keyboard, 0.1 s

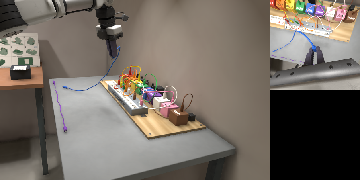R -85 161 920, 18 96 20, 74 0 -67, 11. Base. Camera 443, 2 33 94, 100 -6 0

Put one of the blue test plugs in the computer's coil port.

> d8 f3 w14 i2 e3 l2 x11
